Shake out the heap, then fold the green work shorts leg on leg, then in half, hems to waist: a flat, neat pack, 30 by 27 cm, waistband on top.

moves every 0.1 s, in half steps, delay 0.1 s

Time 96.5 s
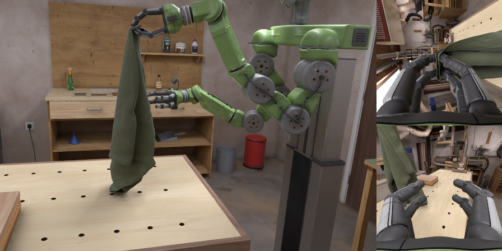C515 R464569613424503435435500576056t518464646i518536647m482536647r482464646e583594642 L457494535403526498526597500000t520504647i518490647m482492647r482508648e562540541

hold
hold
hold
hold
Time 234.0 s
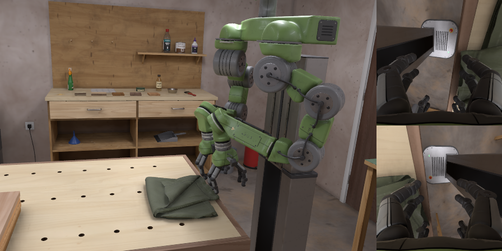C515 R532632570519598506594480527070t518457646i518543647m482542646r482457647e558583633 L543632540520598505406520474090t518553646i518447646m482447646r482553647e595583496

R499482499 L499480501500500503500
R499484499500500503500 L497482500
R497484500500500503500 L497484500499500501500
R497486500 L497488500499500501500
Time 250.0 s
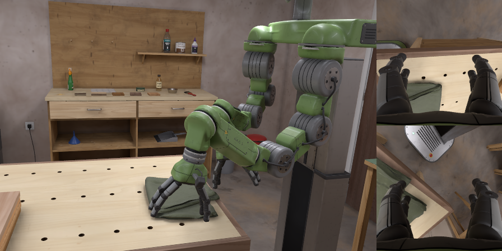C515 R547620525525596489589473464126t518426646i518574647m482574647r482426647e569578598 L499614455480598494406479474126t518574647i518426646m482426646r482574647e570588495

R496470554505492514500e515500527 L511488506e508500503
R491474558504490516500 L511488506500500503500e508500503
R487478559504490516500 L510486504498500504500e508500503
R487480559504490513500e509494519 L513486505498500504500e510498504
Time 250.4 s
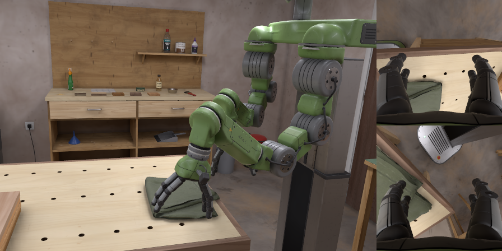C515 R545614535516598492593482468126t518426646i518574647m482574647r482426647e571578603 L501612455478597494406477474126t518574647i518426646m482426646r482574647e572588495

R487482559503488511500e520492536 L513486505e506500503
R486484560501488513500 L510486504500500503500
R486486563503490511500 L510488504498500504500
R483486563503490511500 L513488505498500504500
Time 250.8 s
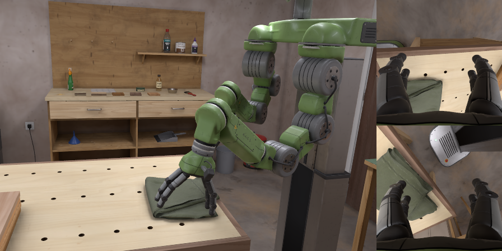C515 R542610547507600494597492476126t518426646i518574647m482574647r482426647e576576611 L503609456475597493407474474126t518574647i518426646m482426646r482574647e574588496

R483486563503490511500 L513486505
R483490558501490513500 L511486503500500503500
R489496535 L511486503498500504500
L511488503
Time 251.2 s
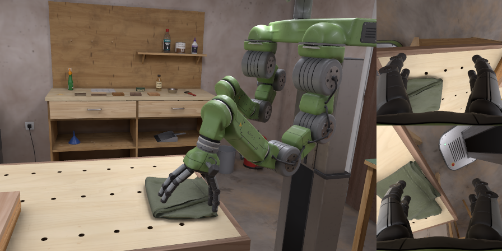C515 R537607560499600494599500483126t518426646i518574647m482574647r482426647e582577618 L505606457473596492408472474126t518574647i518426646m482426646r482574647e576588497

hold
hold
hold
hold
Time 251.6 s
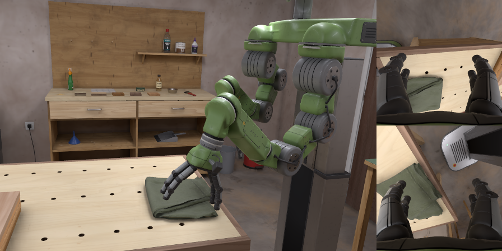C515 R537607561498600495599501484126t518426646i518574647m482574647r482426647e583577619 L506605457471595492408470474126t518574647i518426646m482426646r482574647e577588497

L503498503 B499500500
B492500500
B479500501
B464500501
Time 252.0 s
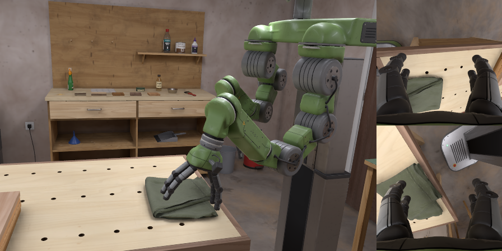C515 R538608562498600495599501484126t518426646i518574647m482574647r482426647e586577620 L507605457472596492408471474126t518574647i518426646m482426646r482574647e581588499

R514496503500498503500 B452500501
B445500501
R510496504 B443500502
B446499501
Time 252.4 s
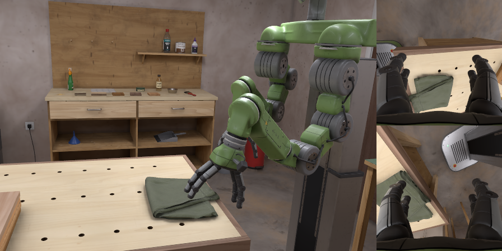C515 R556607566498600495599502485126t518426646i518574647m482574647r482426647e602577625 L526605462472596492408470474126t518574647i518426646m482426646r482574647e597588503

B453499501
B464500501
B478500501
hold
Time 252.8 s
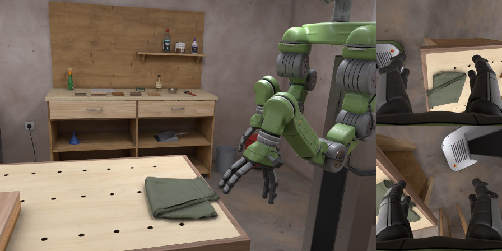C515 R577607573497600495599502485126t518426646i518574647m482574647r482426647e621577630 L547604468471595492408470474126t518574647i518426646m482426646r482574647e617588509

hold
hold
hold
hold
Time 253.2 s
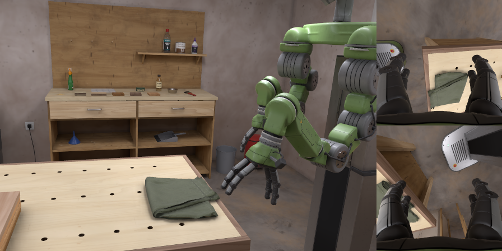C515 R577608572498600495599502485126t518426646i518574647m482574647r482426647e623577630 L547605468472596492408471474126t518574647i518426646m482426646r482574647e618588509

hold
hold
hold
hold
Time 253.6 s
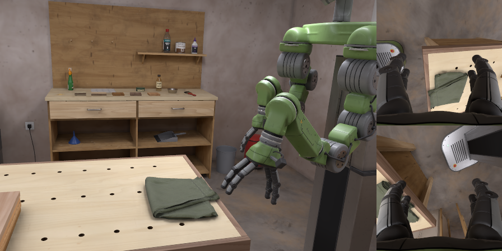C515 R578607573497600495599502485126t518426646i518574647m482574647r482426647e623577630 L548605468471595492408470474126t518574647i518426646m482426646r482574647e618588509

hold
hold
hold
hold
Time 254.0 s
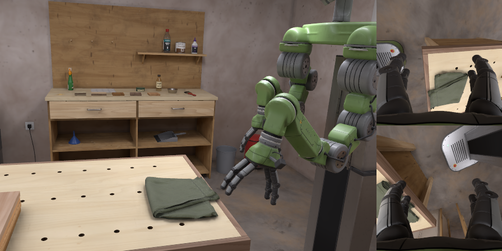C515 R577608573498600495599502485126t518426646i518574647m482574647r482426647e623577630 L547605468472596492408471474126t518574647i518426646m482426646r482574647e618588509

hold
hold
hold
hold
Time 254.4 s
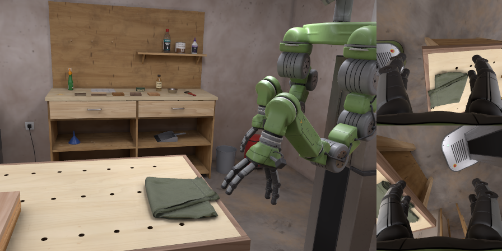C515 R578607573498600495599502485126t518426646i518574647m482574647r482426647e623577630 L548605468472596492408470474126t518574647i518426646m482426646r482574647e618588509

hold
hold
hold
hold
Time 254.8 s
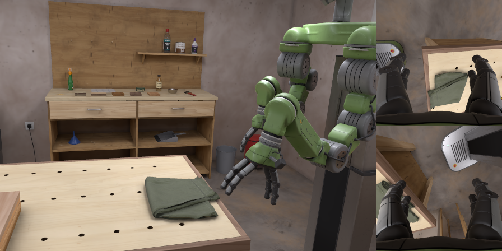C515 R577607573498600495599502485126t518426646i518574647m482574647r482426647e623577630 L548605468472596492408470474126t518574647i518426646m482426646r482574647e618588509

hold
hold
hold
hold
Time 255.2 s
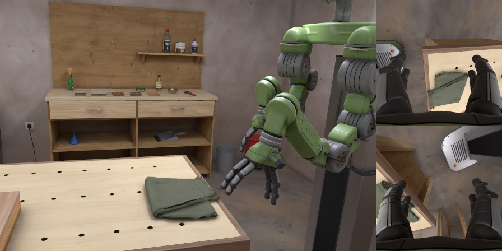C515 R577607573498600495599502485126t518426646i518574647m482574647r482426647e623577630 L548605468472596492408470474126t518574647i518426646m482426646r482574647e618588509

done
